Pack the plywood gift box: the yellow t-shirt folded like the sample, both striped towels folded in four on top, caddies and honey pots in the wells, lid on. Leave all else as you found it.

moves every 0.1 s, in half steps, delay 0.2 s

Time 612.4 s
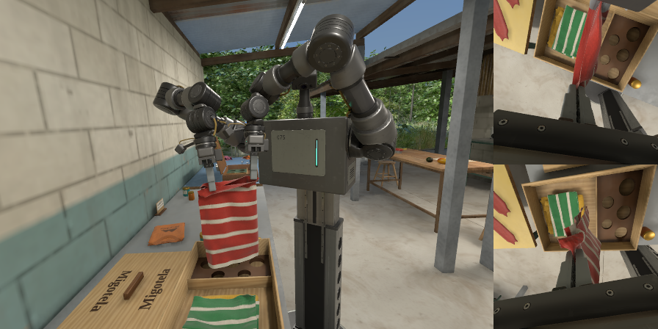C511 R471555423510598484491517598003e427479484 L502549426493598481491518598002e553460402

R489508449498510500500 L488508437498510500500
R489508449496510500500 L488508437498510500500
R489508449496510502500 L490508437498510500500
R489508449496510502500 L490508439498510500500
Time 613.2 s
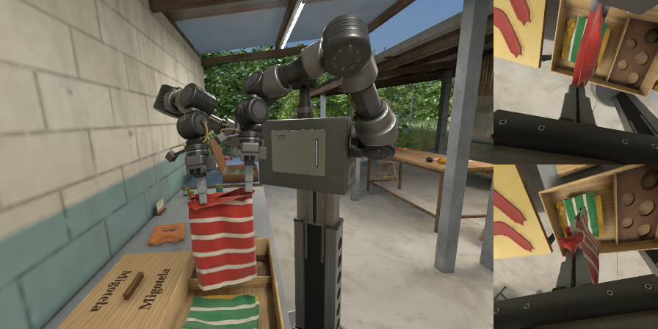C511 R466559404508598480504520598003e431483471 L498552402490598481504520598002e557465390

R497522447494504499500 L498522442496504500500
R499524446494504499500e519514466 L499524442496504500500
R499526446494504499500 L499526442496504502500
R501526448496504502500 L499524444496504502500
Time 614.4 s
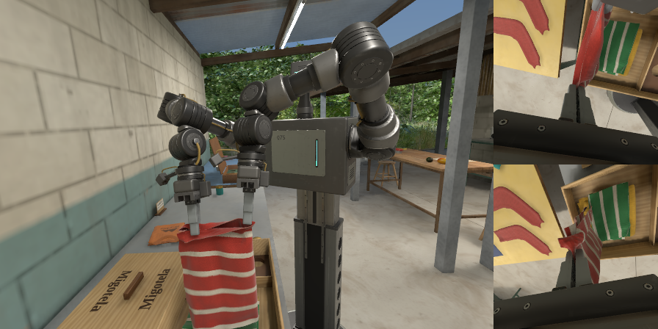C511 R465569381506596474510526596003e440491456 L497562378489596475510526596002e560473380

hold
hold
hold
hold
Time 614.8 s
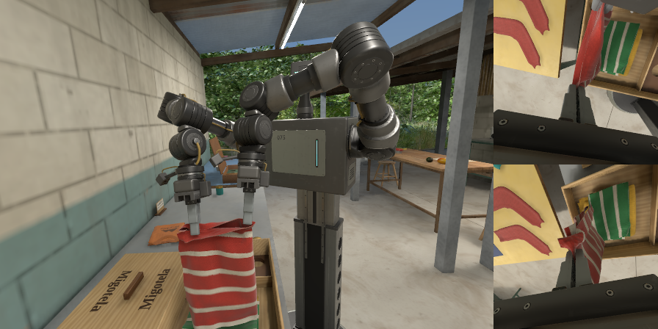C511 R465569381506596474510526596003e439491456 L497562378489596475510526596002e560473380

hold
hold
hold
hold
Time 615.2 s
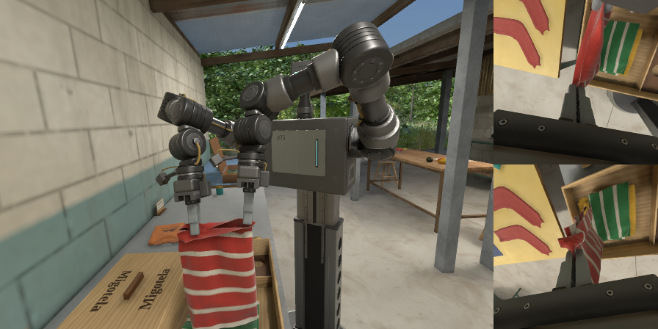C511 R465569381506596474510526596003e439491456 L497562378489596475510526596002e560473380

hold
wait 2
R500502500 L500502500
R498508500 L498508500
R494514497 L494516497
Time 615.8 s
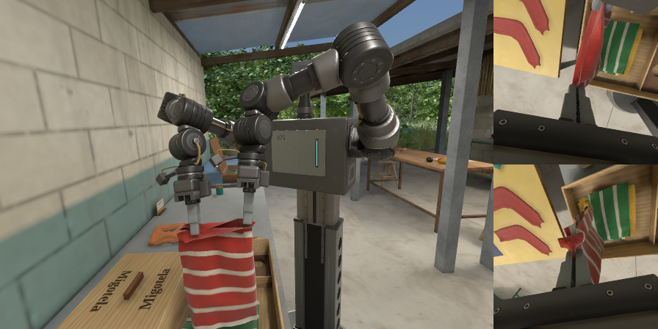C511 R465569381506596474510526596003e439491456 L497562378489596475510526596002e560473380

R492524497 L492524499
R490532501498502500500 L492532501
R493534509500500500500 L493534509e484516498
R495532516 L494532518502500500500e484514500
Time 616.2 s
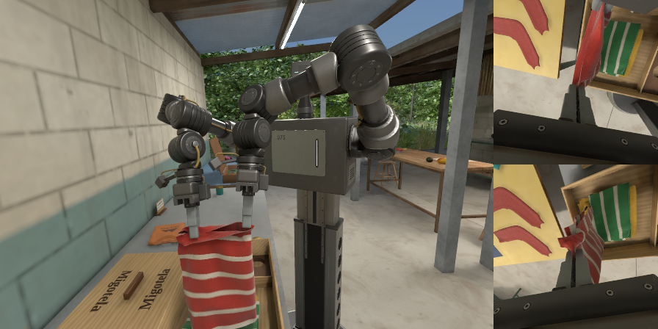C511 R464571381506596474510526596003e439493456 L496565377489596475509526596002e559475380

R498528522502498500500 L498530526502498500500e484512502
R499528528502498500500 L501530530502498500500
R501528532502498500500 L501528534502498500500
R501528534504498500500 L500526538504498500500
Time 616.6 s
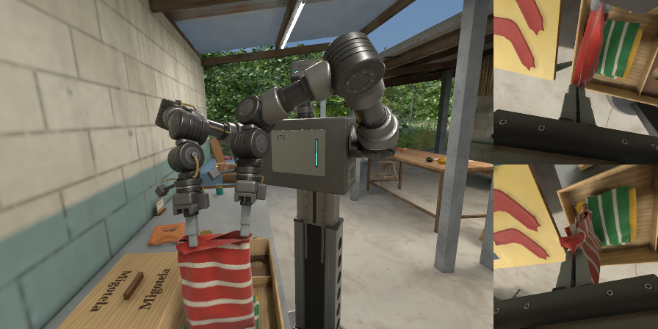C511 R463578384506596474509525596003e435497457 L495572381489597476509525596002e555479380

R501524534504496500500 L500524538504496500500
R501522534 L502524538
R501524534504496498500 L502522538504496498500
R501524536 L500522538
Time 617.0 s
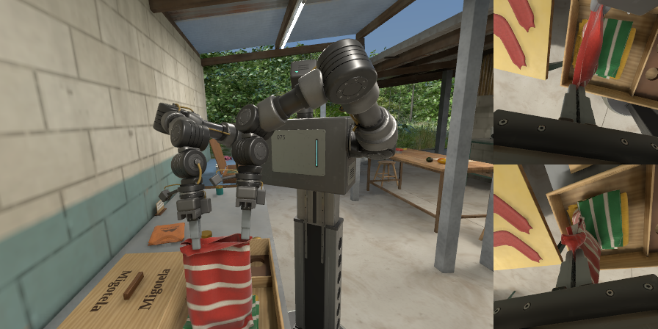C511 R463583390507597476507523597003e432500460 L495577388489597478507523597002e551482381

R501524536504498498500 L500524538504498500500
R501524534504498500500 L501526536504498500500
R501526534504498500500 L502526538504498500500
R501526534504498500500 L503526536504498498500
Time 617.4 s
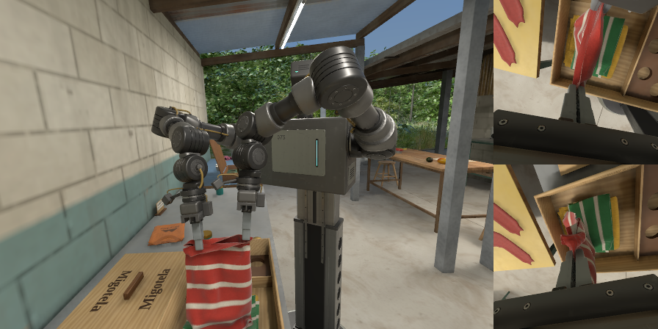C511 R463588397508597479506521598003e429502463 L495582395490597480505521598002e548485382

R501526536504498500500 L501526536504498500500
R499526534504498500500e491508509 L499526536504498500500e481514510
R501528534506498501500e491508509 L500526538506498501500
R501526534e491510509 L503526536
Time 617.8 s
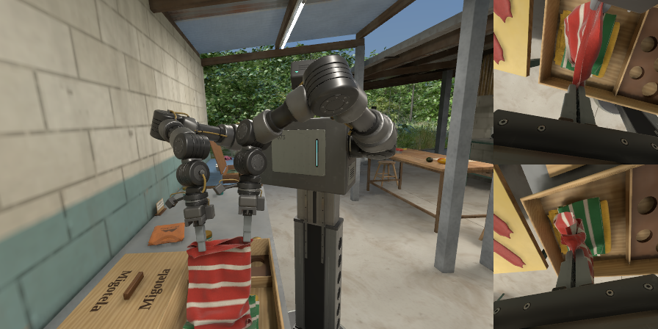C511 R463593404508598481504518598003e426505465 L495587402490598482504518598002e544489383

R503528534506500499500 L503528536504500498500
R501528534 L501528534504500500500
R501530534504500498500 L501530534506500501500
R499528534504500500500 L501530534506500501500
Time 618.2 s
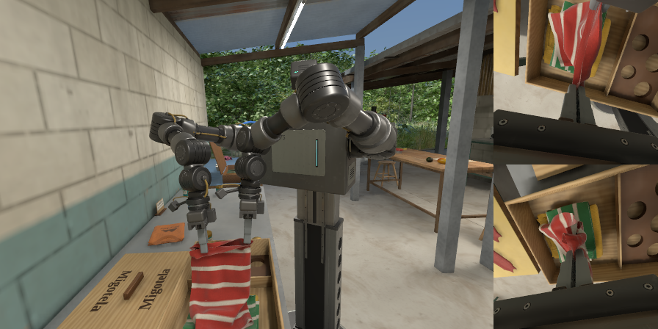C511 R464599410508598485503515599003e424507467 L495592409491598485503515599002e540492385

R501528532506500501500 L501528534
R501530534506500501500 L501528534504500500500
R501530534 L503528534504500498500
R501528534504500500500 L501530534504500498500
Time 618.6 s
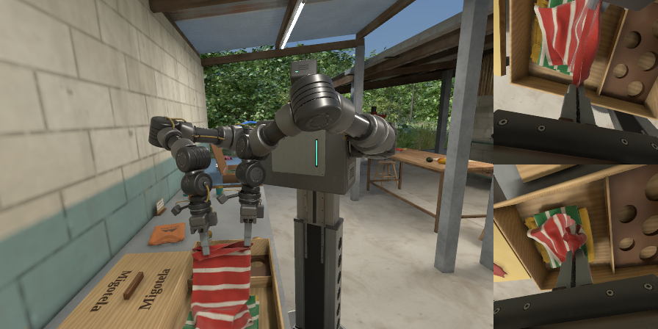C511 R464604417508599488503512599003e423511468 L495598416490599488503512599002e537497387

R501526530 L499526530504500500500
R500520524504500500500 L500520524
R500514516 L502514516502500500500
R503510512 L503510512
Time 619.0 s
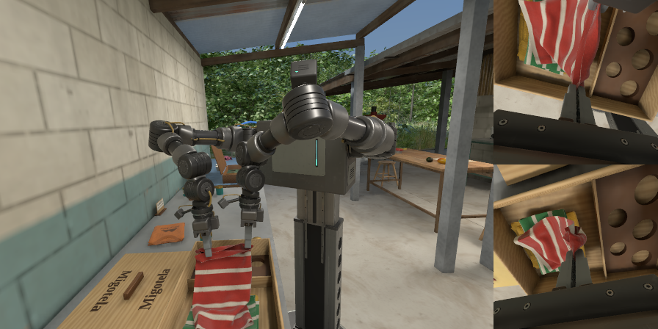C511 R464610423508599490503510599003e421514470 L495603422491599491503509600002e534502388

R501506508
R500502504
L500500500
hold
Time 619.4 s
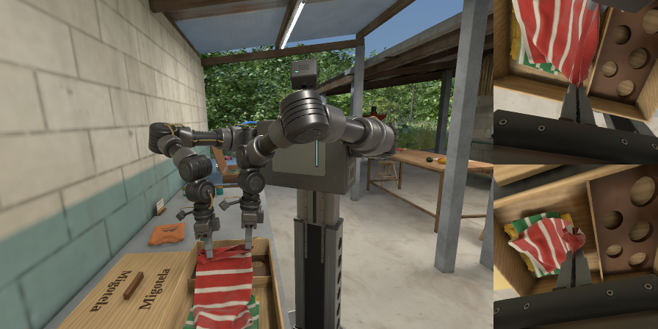C511 R464612425508599491503509600003e420515471 L495605424491599491503509600002e533503389

hold
hold
R501492494 L500492496
R499482488 L501482488
R500470480498500500500 L500470480498500500500e515470493
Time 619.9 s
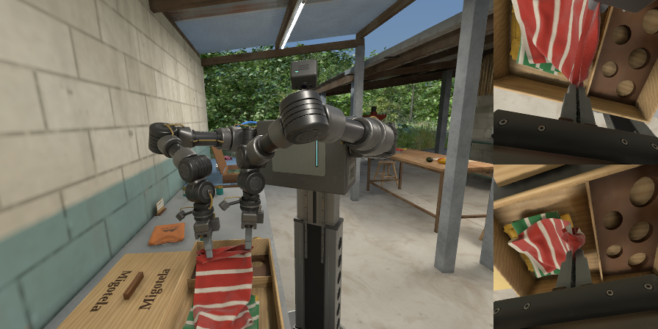C511 R464611425508599491503509600003e420515471 L495605424491599491503509600002e533503389

R502462476 L500462474496500500500e516462496
R501456472496500500500 L501458472e518460496
R501456472496500500500 L501456472496500500500
R499458472496500500500e511468495 L501458472496500500500
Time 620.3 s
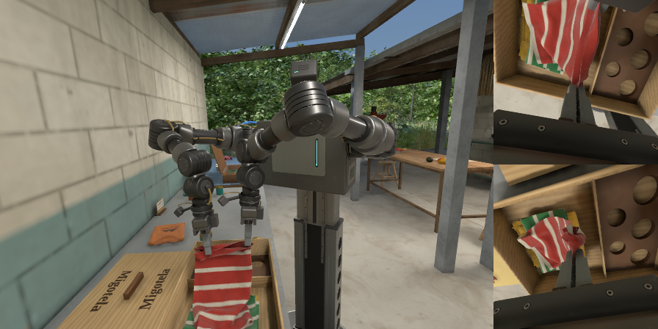C511 R464605420508599489503511599003e422511470 L495598420491599490503511599002e536497388

R501460472e513470491 L501458470496500502500
R501458470496500500500e513470493 L501460470496500500500
R501458468496500500500 L501458468496500500500
R499460468 L499460468496500500500
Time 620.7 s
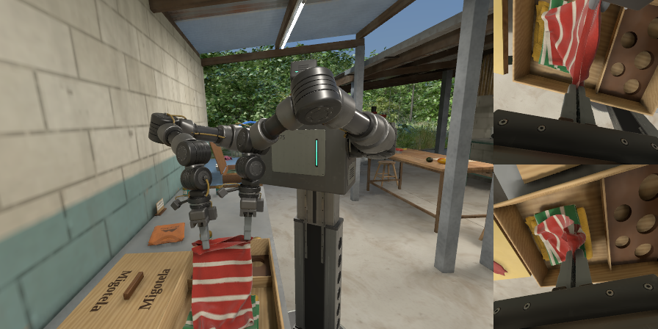C511 R464597415509599487503513599003e424505469 L495590414491599487503513599002e540490387

R499462468496500500500 L499460466496500502500
R499462466496502502500 L499462466496500500500
R499462466496502502500 L499462464496502500500
R501462466496502502500 L499464464496502500500
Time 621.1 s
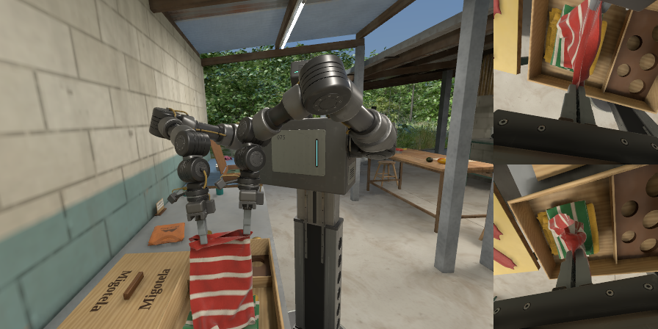C511 R463589409509598484503516599003e426501468 L495583407491598485503516599002e544485385

R501462466496502500500 L501462464496502500500
R499462466494502499500 L501462464496500500500
R499464466 L499464464496500502500
R499466466496500500500 L499464464496502502500
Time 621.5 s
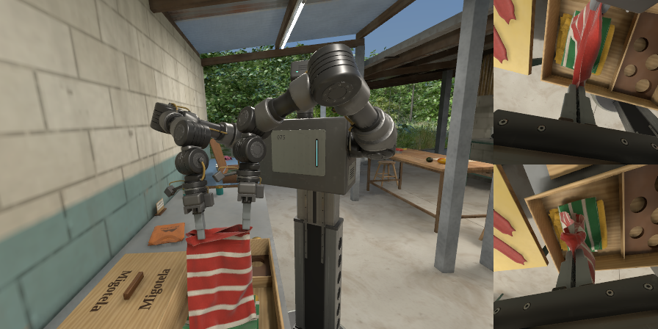C511 R463582402508598481505518598003e428497466 L495575400491598482504518598002e549481384

R500466462496502502500 L500466462494502499500
R500468462496502502500 L500468460496502500500e520476502
R500470460496502502500 L500470458496502500500
R502472460496502500500 L500472458496502502500
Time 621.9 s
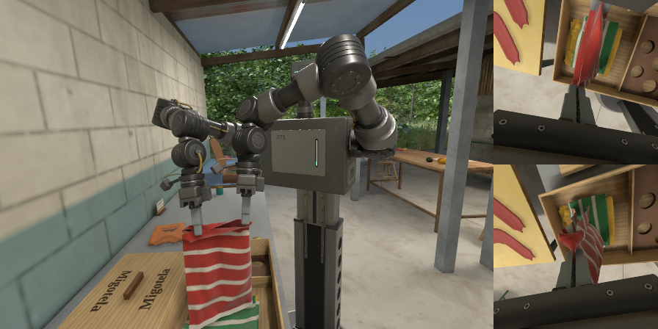C511 R463576396508597479505521598003e431495464 L495570394490597480505521598002e552478383

R502472460494504499500 L500474456496502500500
R500474458e522484484 L500476456496502500500
R500476458494502501500 L498476456496502500500
R500480458496502502500 L500478456494504501500
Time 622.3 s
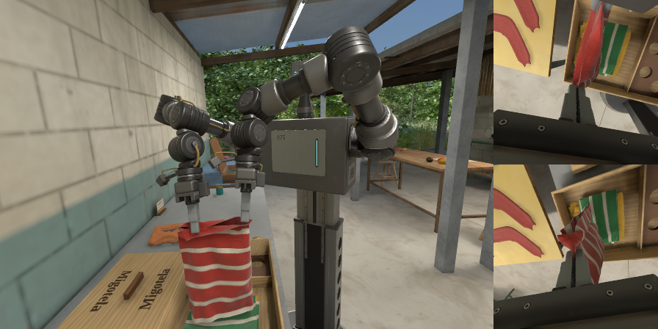C511 R463570387507597476507524597003e436491460 L495564385490597477507523597002e557474382

R500484458494504501500 L501484452494504501500
R498492454494504499500 L501492450494502501500
R498498454494502499500 L499498450494502499500
R498508456494502499500 L498506454494502499500
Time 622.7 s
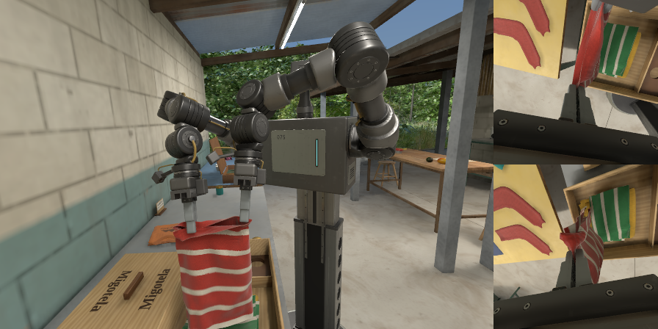C511 R463567378506596472508527596003e440490456 L495560376489596474508527596002e559473381

R500512460494502501500 L498512458494502501500
R501522468494502501500 L499522470
R502528478 L500530478496500500500
R499534488 L501534486498500500500
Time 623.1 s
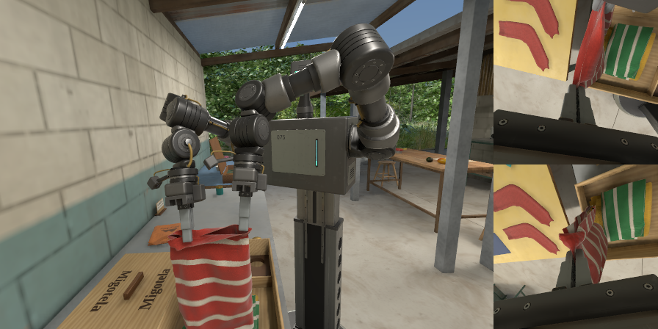C511 R463569371506595469509530595003e443493451 L494563367488595471509530595002e560475379

R499530492 L499530492e494514495
R498526496 L500524498
R500518498 L502518500
hold
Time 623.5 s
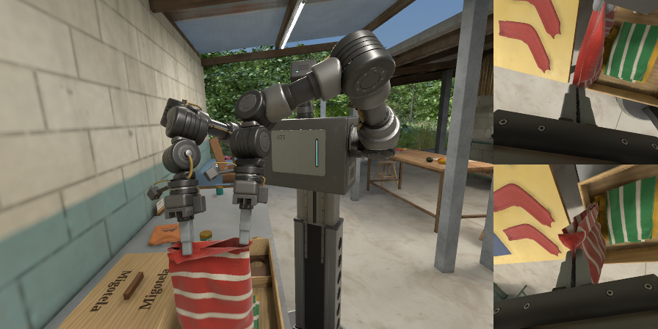C511 R463575368506595469510531595003e444498449 L494569365488595470510531595002e559478377

hold
L500500500
R500500502
hold
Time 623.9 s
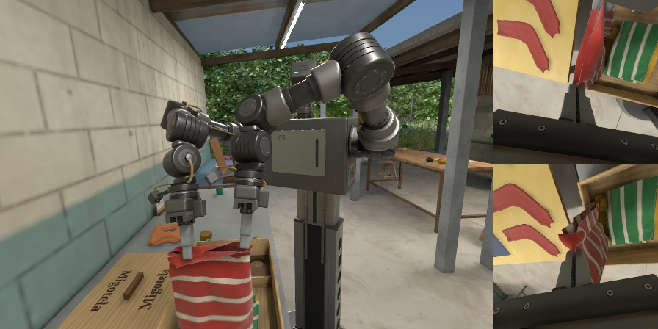C511 R463576368506595468509531595003e444498449 L495570365488595470509531595002e558479377

hold
hold
hold
hold
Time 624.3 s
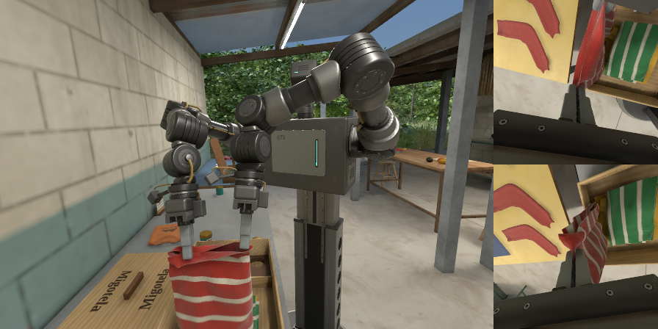C511 R463576369506595468509531595003e443498449 L495570365488595470510531595002e558479377

hold
hold
hold
hold
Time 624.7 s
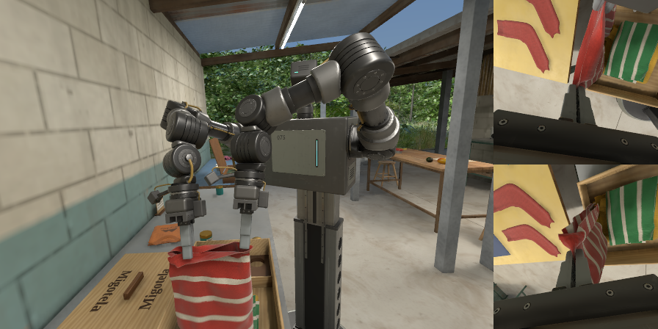C511 R463576369506595469510531595003e443498449 L495570365488595470510531595002e558479377

R502504504 L499504506
R501510510 L501508512
R500514522 L500512522
R499514530 L499512530
R498510538 L500510538500498500500
R500506540500498500500e475492526 L502506544
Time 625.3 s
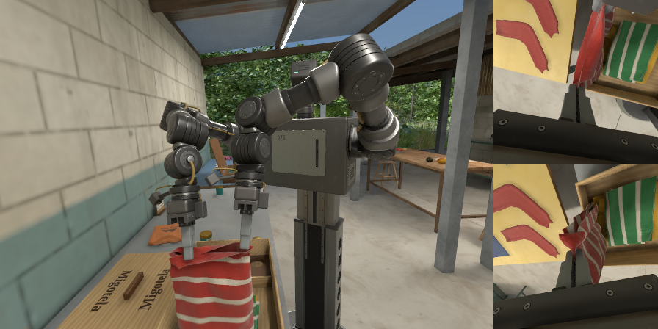C511 R463578371505595468509531595003e440499451 L495572368488595470509531595002e557480377

R502502542 L502502546
R502500544502498500500 L502500546500498498500
R500500544502498500500 L502502544
R500502544502496498500 L502504546502496498500
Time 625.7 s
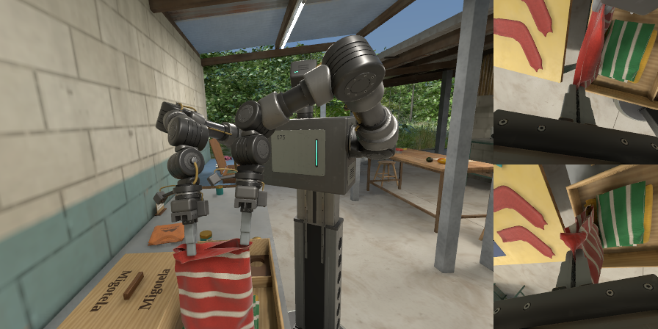C511 R463580379506595468509531595003e436498456 L495573376488595470509531595002e554479380

R500504542502496498500 L500504546504496500500
R500504542504498500500 L502504546504496500500
R502504542504498500500 L502506546504498500500e484496519
R502506542504496500500 L502508546504496500500
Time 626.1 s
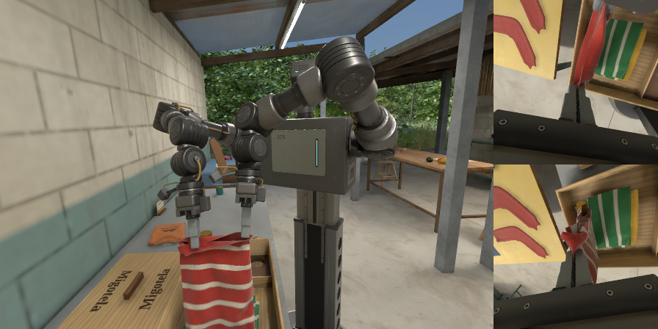C511 R463580387507595470507530595003e431498461 L495574385489595471506529595002e551479383

R502510542504496498500 L502510546
R500512542 L500512546504498498500
R500516542504498500500 L500514544504498498500
R500516542504498500500 L500516542
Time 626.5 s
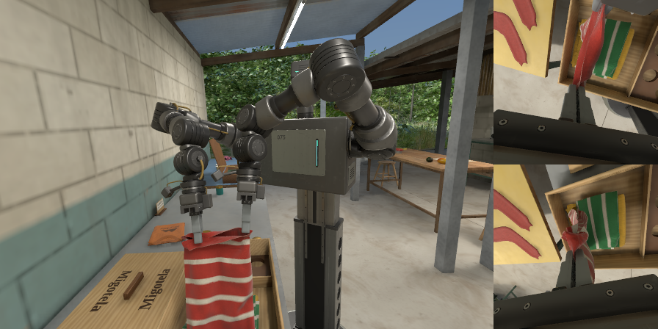C511 R463582395508596473505527596003e428498466 L495575394490596473504528596002e548479386

R500518540504498500500 L502518542504498500500
R502518540504498500500 L502518542504498500500
R502520540504498500500 L502520542504498500500
R500524538506498499500e491504513 L502524540504500500500
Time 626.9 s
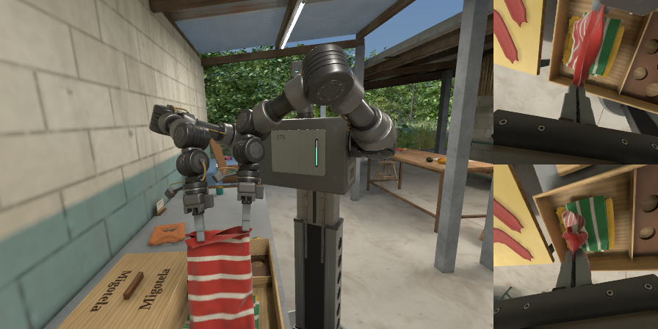C511 R463585403508596475504525597003e425500469 L495578402491596475503525597002e544482388

R498526538506500499500 L502526538506500501500
R501528536 L500528538506500499500
R501528536504500500500 L501528534506500499500
R501530536506500501500 L501530536
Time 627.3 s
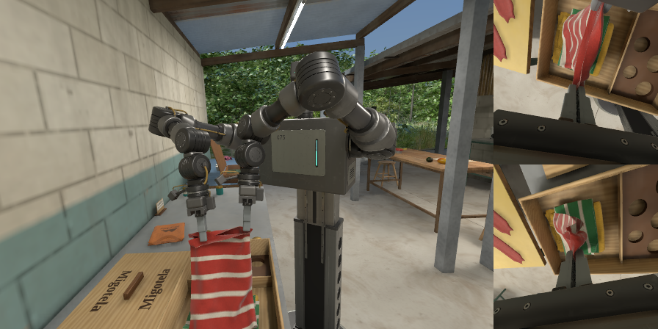C511 R463590411508597478503522598003e423501472 L495583410491597478503522598002e540485390

R501532536506500501500 L501532536506500501500e481520510
R501534532506500501500 L501532534506500501500
R501534532506500501500 L501534530506500501500
R501534528506500499500 L501536528506500501500
